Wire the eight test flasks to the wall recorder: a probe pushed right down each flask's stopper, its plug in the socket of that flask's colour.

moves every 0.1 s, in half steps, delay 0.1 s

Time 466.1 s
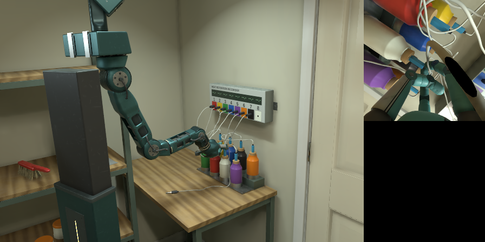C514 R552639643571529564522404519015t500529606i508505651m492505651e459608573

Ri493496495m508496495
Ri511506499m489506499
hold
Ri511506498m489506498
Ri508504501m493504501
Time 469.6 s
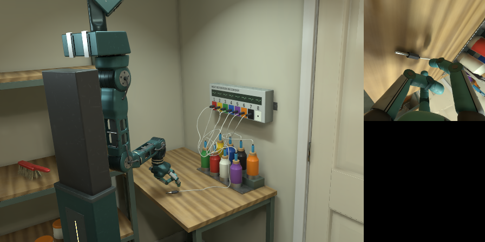C514 R485673614557581515578441520030t500529607i518510652m483510652e431613553

hold
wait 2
R486518499500510500500
R473536497500518500500
R475540496500514500500
R485534497
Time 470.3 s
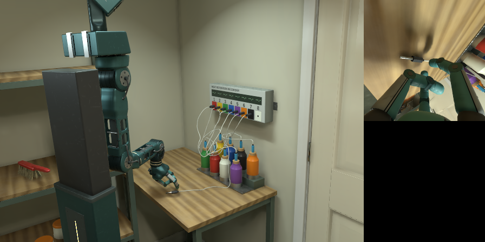C514 R481678613558581510580441514030t500529607i518510652m483510652e431613552

R492526498
R497516499
R500508500
hold
hold
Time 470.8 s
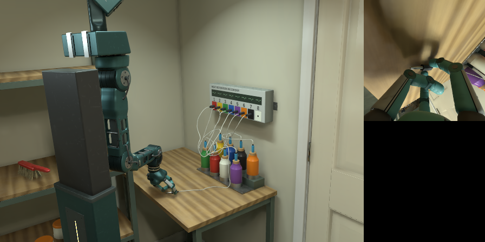C514 R480683613558581510580441513030t500529607i518510652m483510652e431613552

hold
Ri483490494m517490494
hold
Ri485491494m515491494
Ri481489490m518489490
Ri481489489m519489489
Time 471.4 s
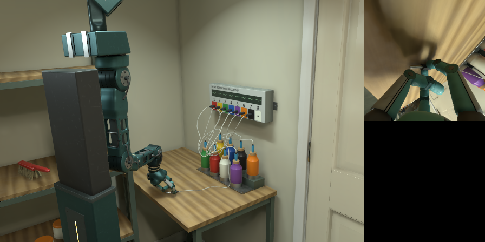C514 R480683613558581510580441513020t500529607i511507652m489506652e431613552

hold
hold
Rt500500499
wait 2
R500484500
R500464500500502500500
R501458502500514500500
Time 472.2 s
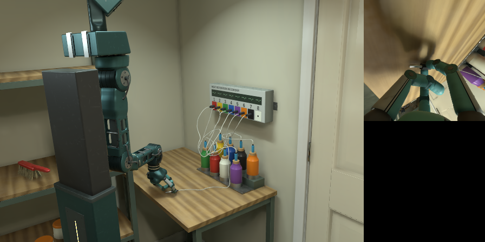C514 R480679613558581509580441513020t500529606i511506652m489506652e431613551

R499464503500530500500
R501474506500544500500
R504486507501554502500
R504494507501558502500
R504496507500560500500
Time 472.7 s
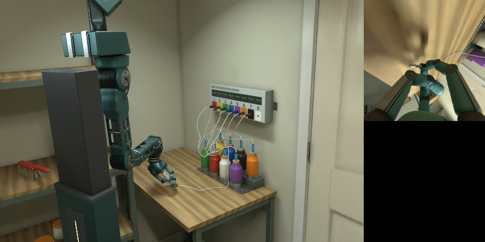C514 R480673613557581486579442480020t500529606i511506652m489506652e434613558

R506498506500560500500
R506500506500560500500
R505502504500562500500
R505504504500562500500
R506508506500562500500
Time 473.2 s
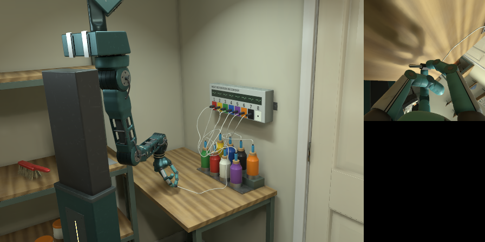C514 R481673614540581457555441441020t500529606i511506652m489506652e439612569

R506510506500562500500
R506514506500564500500
R505518504500560500500
R504522502500548500500
R503524501502534499500
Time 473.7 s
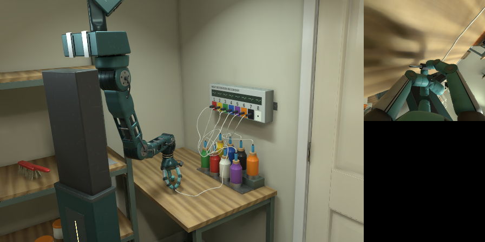C514 R482678615512581442517441421020t500529606i511506652m489506652e446610578

R502526499502518499500
R499526498504506500500
R498518497527500503500
R500506493552498507500
R501500490565498509500
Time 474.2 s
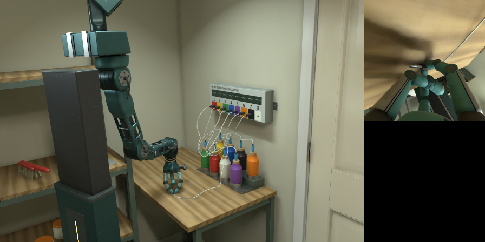C514 R482682615505591458511458410020t500529606i511506652m489506652e443612570

R500504488568498510500
R500506488568500510500
R500508488566500511500
R500510488565500509500
R499512489565498509500
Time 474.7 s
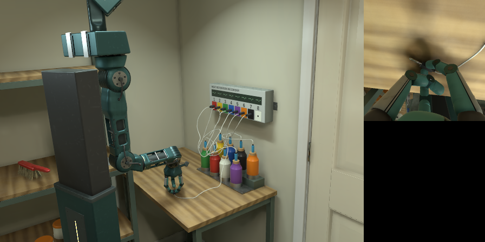C514 R482681614498598518512518402019t500529606i511506652m489506652e430613554

R499514489568498510500
R499514491568500510500
R500516493562500508500t500500501
R499516494558500508500
R500514496541500507500
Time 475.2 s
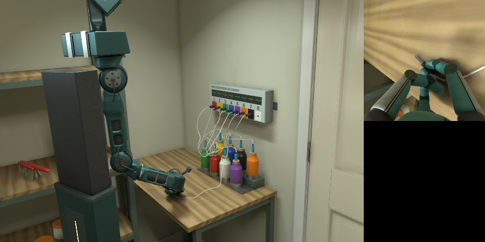C514 R482681612491571570510570429019t500529606i510506652m490506652e436613556

R500512500518500503500
R499502503
R498486504
R498482504
R499488503t500500499
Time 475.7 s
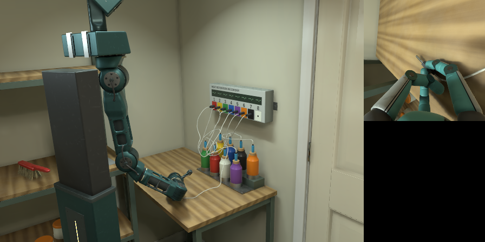C514 R482679613490566575508575435018t500529607i510506652m490506652e437614556

hold
R500498500
Rt500500501
R500490500
R498474501
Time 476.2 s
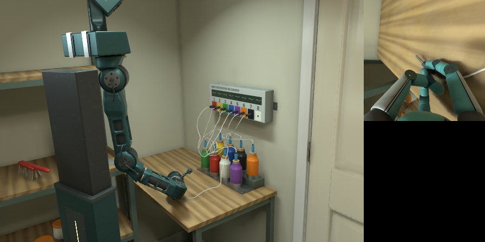C514 R482677613490566575509576435019t500529607i510506652m490506652e436613556

R512456498497504499500
R539442492493508500500
R563434485489512497500
R576428480486518496500
R579424478485522497500
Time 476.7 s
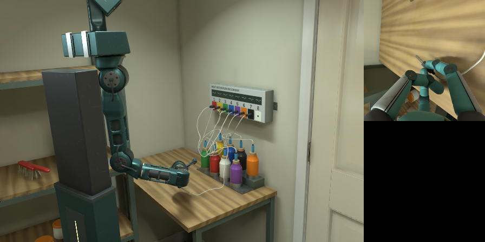C514 R494662610498571570504570429018t500529607i510506652m490506652e432613556

R579422478485524497500
R578422476485524495500
R576424475484526493500
R577422477484528493500
R577422477487530494500
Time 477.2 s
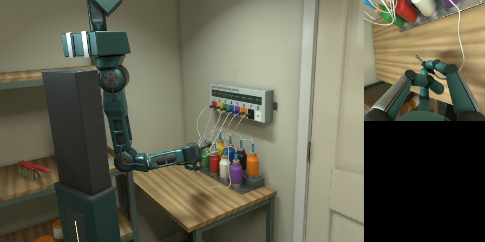C514 R515641603516581557489559420018t500529607i510506652m490506652e438613556

R577422477489532493500
R575422478488532491500
R574420481488534491500
R573420483490534490500
R575420490494536490500
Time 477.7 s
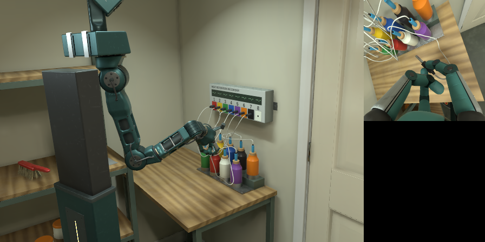C514 R536620596537584540468552421018t500529607i510506652m490506652e451612556

R575420494494536490500
R574422501496536489500
R574424508499536489500
R572424521501534490500
R570426534503532489500
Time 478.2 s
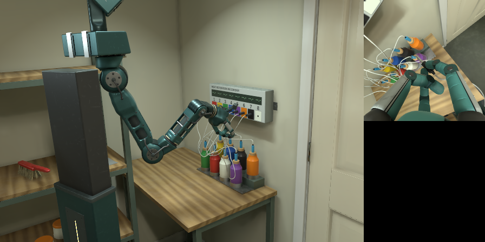C514 R557599597555581523449554433018t500529607i510506652m490506652e468606562

R562430552504528491500
R552436571506522490500
R548452572507514492500
R550476559504508495500
R548496539
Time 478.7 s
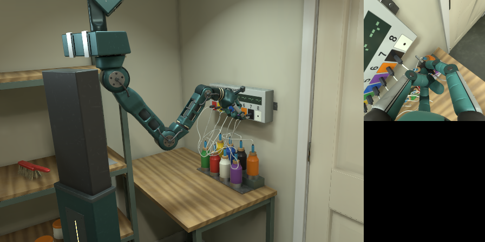C514 R572585613563576516442560446018t500529607i510506652m490506652e481596575

R538512522
R523514508
R508508502
hold
hold
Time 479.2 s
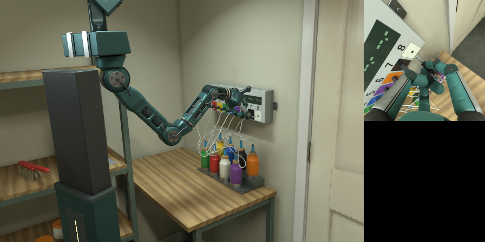C514 R578587616564576516442561446018t500529607i510506652m490506652e483594577

hold
hold
hold
hold
hold
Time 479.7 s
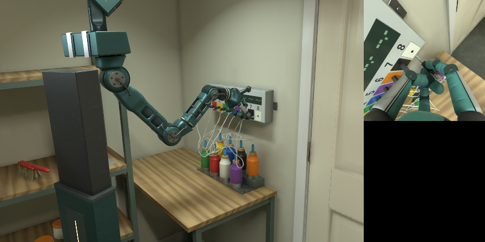C514 R578587616564575516442561446018t500529607i510506652m490506652e483594577

hold
hold
R503498501
R508496502
R509494504
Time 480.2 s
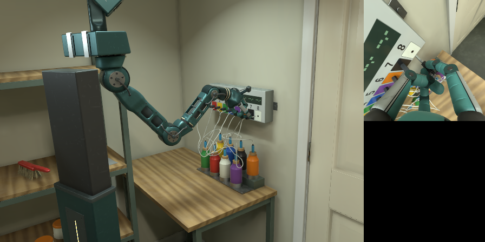C514 R578586616564575516442561446018t500529607i510506652m490506652e483594577

R509494504498500501500
R509494504
R510496506
R507500505
R503506505
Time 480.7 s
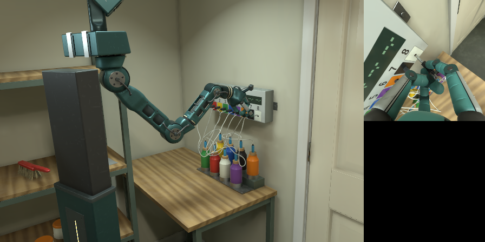C514 R581585617563576515441560445018t500529607i510506652m490506652e485592578

R503510505
R503510505
R506504506
R508500507
R510498506
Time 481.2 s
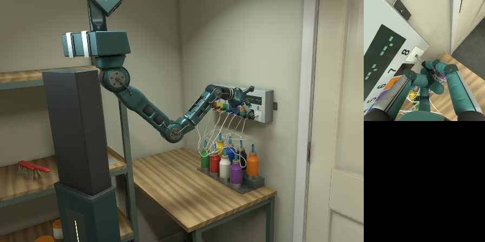C514 R582587619563576515441560445018t500529607i510506652m490506652e486591578

R510498506
R508496507
R508498507
R511498507
R511500507
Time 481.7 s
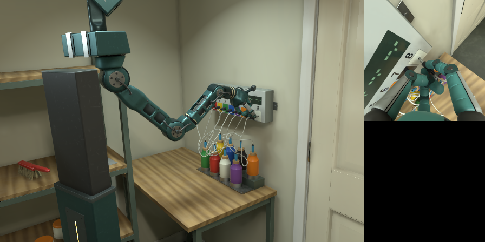C514 R584587620563576515441560445019t500529607i510506652m490506652e487590579

R503502501500500500500
hold
hold
hold
hold
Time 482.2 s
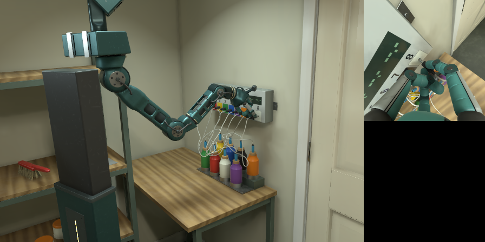C514 R585587620563576515441560445019t500529607i510506652m490506652e487590579

hold
R505500504
R508500507
hold
hold
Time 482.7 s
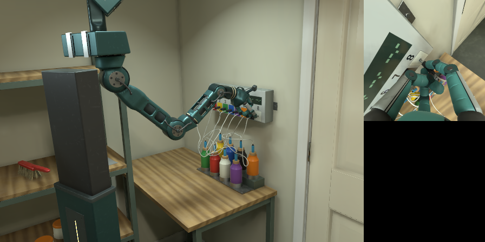C514 R585587620563576515441559445019t500529607i510506652m490506652e488589580

hold
R504500502
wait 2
Ri511506500m489506500
Ri511506499m489506499
Ri511506498m489506498
Ri506504500m494504500
